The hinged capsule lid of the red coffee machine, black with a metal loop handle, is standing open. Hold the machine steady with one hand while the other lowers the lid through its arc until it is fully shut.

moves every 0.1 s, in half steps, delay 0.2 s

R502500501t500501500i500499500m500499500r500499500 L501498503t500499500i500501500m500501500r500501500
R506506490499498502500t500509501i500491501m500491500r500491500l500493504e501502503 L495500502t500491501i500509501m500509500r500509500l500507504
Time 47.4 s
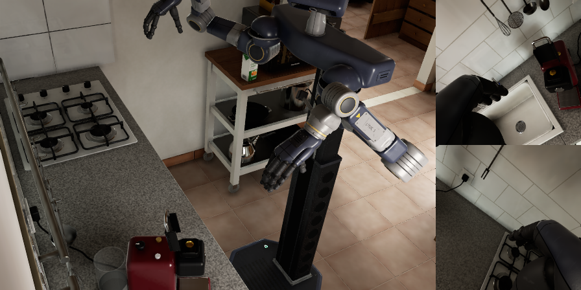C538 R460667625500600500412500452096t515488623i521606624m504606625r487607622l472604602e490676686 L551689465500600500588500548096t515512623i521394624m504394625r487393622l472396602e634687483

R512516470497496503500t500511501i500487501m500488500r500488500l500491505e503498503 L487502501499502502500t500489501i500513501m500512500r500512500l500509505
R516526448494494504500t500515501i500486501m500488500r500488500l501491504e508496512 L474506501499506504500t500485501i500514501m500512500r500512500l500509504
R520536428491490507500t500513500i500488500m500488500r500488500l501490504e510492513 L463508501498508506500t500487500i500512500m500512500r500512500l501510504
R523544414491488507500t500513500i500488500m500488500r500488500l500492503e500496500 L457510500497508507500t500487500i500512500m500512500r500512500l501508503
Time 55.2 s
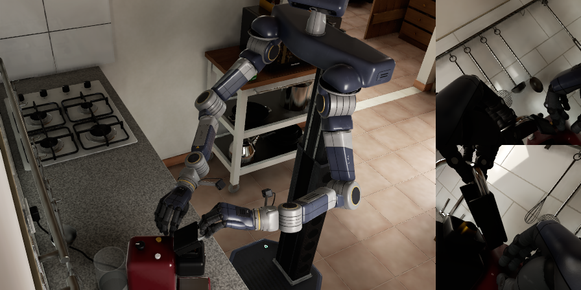C538 R478759476479578441470437428009t515535623i521559625m504561625r487557622l472558609e503726602 L503740463423563495563577504000t515463624i521449626m504449624r488444621l472451609e613749513

L518544498499502519500
L513536499499502514500
L509532499499500513500
L507530498501500509500
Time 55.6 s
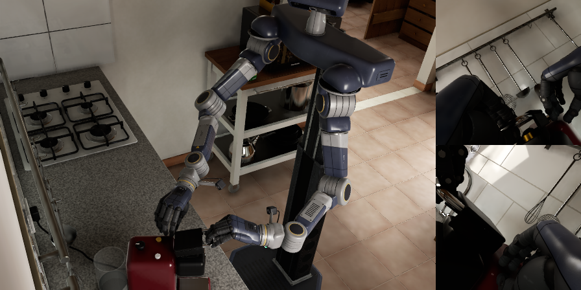C538 R478759476479578441470437428009t515535623i521559625m504561625r487557622l472558609e503726602 L507749464414550494550587503000t515463624i521449626m504449624r487443621l472451609e610755524

L505528498500502506500
L505528498
L503534497t500488495i499514494r501504499
L501540498
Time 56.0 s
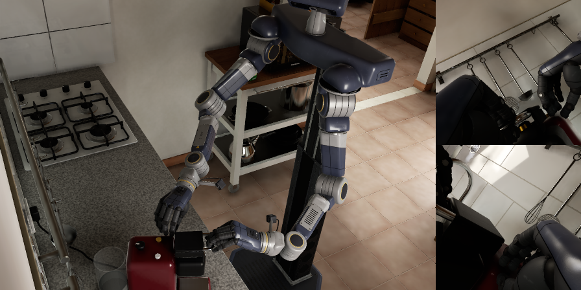C538 R478759476479578441470437428009t515536623i521559625m504561625r487558622l472558609e504726602 L508753464410543494543590502000t515461624i521446627m504448625r487440622l472451609e608756527

L501544498t500491497i499516494r501506498
L499546497t502490496i499515494r500505498
L499542497m501505497r500506498
R497522497 Lt502494497r499506498
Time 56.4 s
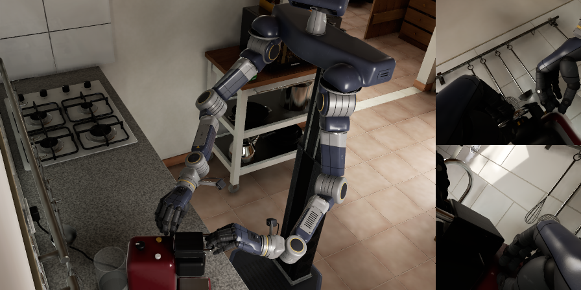C538 R479760476479578441470437428009t515536623i521559625m504562625r487558623l472558609e504726601 L508756464409541493541591501000t515455622i522441628m504445626r488434623l472451609e607756527

Ri500499499 Lr499506498
hold
R497520497t500499501i500501500m500498500r500500499l500502501 L496526499t501498499i498512497m500504498r500504499
R495516496t500488502i500512502m500509501r500508500l499510502 L496506499t500501500i500501500m500501500r500501500e508500497
R494510498t500474503i500525502m500516501r499520500l500525502 L496494499t500502500i500499500m500498500r500499500l500498500e510498497
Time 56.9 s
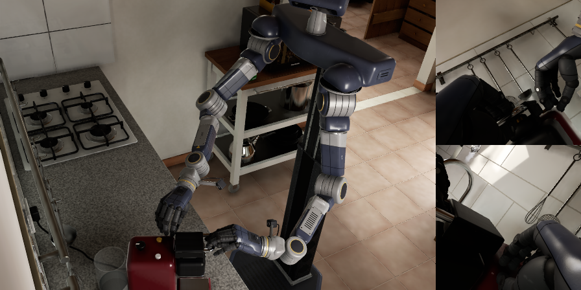C538 R479760476479578440470437428009t515536622i521559624m504562625r487558623l472558609e504727601 L509757464409541493542591501000t516452620i523438628m504444626r488431623l472451609e607756527

R496502499t500470501i500524501m500521501r500525500l499527500 L498490499t500502500i500497500m500497500r500497500l500497500e505498498
R503482503i500519499m500517499r501520500l501520497 L507488503t500503500i500496500m500495500r500496500l499496500e504498501
R509464514m500512499r501513499l502511497 L520488508t500508501i500490499m500492500r500494500l500490500e506500507
R512452529m500509499r500508499 L534486511t499522502i499485498m500488499r500489499l500480500e508502512
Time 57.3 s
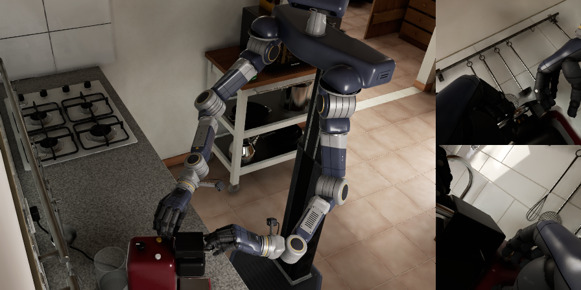C538 R478761475480579442469438428048t515515625i521580627m504577626r487576623l471580612e503726602 L508756463410544494544590503001t516456621i523438628m504442626r488430623l472450609e608756527

R519444540m500504500 L547482512t500534502i498485498m500484499r500488500l500474501e510504517
R524440548m500501500e457472539 L556474511t500523502i498490498m500484499r499489499l500481501e512504520
R526440553e458472546 L557460507t500510501i499497499m500490500r499496499l501488500e512502518
R527444556e465478546 L552448505m500497500r499502499l501495499
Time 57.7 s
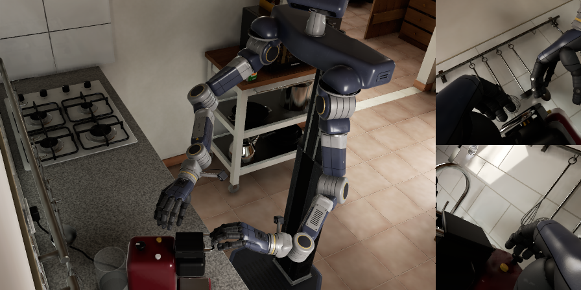C538 R480752480480579442469438428070t515504624i521589625m504590625r487589622l473591608e496722607 L515753463410544494544590503034t515476623i522423626m504430625r488419622l472430610e610757530

R526452555e472484543 L541440505r500505500
R522464547 L530442505r500505500
R517474534 L520456504
R512486520 L511474504
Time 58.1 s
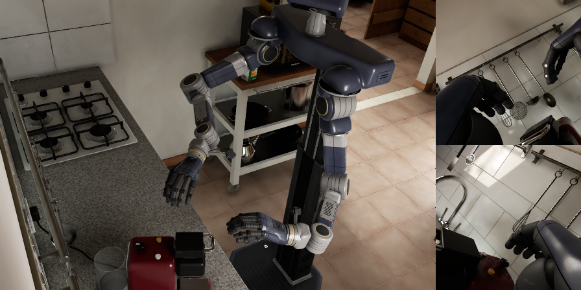C538 R486740491480579442469438428070t515504624i521589625m504590625r487590621l473591608e488717617 L526743464411544494544590503051t515486624i521420625m504420625r487417621l472419609e613758534

R505494509 L504488501
hold
hold
hold
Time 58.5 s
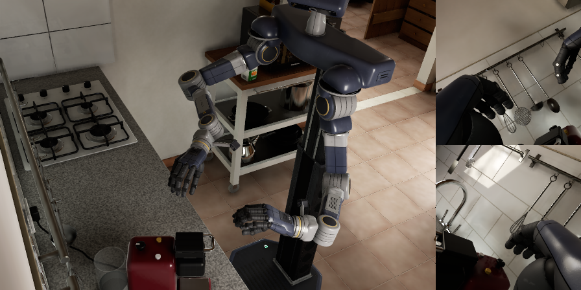C538 R488736496480579442469439428070t515504624i521589625m504590625r487590621l473591608e486717621 L529736464411544495544590503050t515486624i521420625m504421625r487420621l472418609e613757533

R500498504
hold
L503498508
L503498510
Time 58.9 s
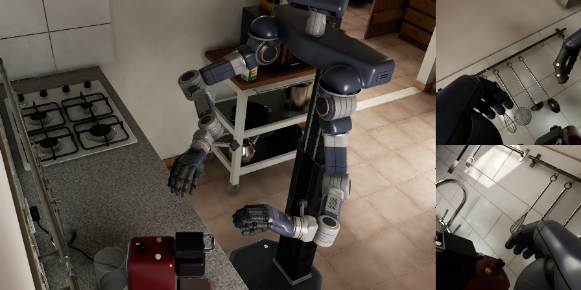C538 R488736495480579442469439427070t515504624i521589625m504590625r487590621l473591608e486717621 L528736464410544495544590503050t515486624i521420625m504421625r487420621l472418609e613757533

hold
hold
L500498504
hold
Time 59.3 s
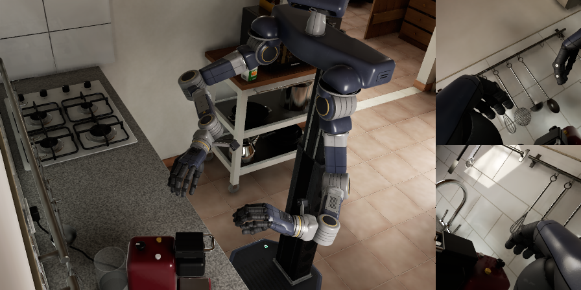C538 R488736495480579442469439427070t515504624i521589625m504590625r487590621l473591608e486717621 L529736465410544495544590503050t515486624i521420625m504421625r487420621l472418609e613757534

hold
hold
hold
hold
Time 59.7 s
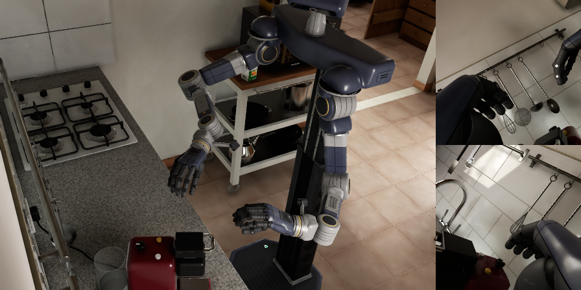C538 R488736495480579442469439427070t515504624i521589625m504590625r487590621l473591608e486717621 L529736465410544495544590503050t515486624i521420625m504421625r487420621l472418609e613757534

hold
hold
hold
hold
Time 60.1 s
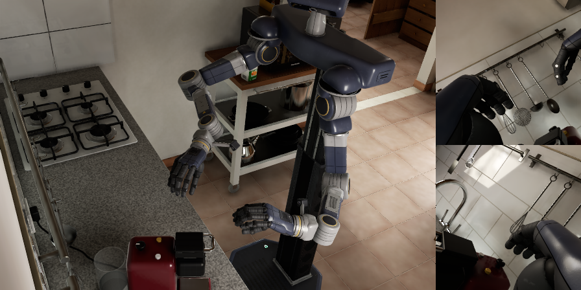C538 R488736495480579442469439427070t515504624i521589625m504590625r487590621l473591608e486717621 L529736465410544495544590503050t515486624i521420625m504421625r487420621l472418609e613757534

done
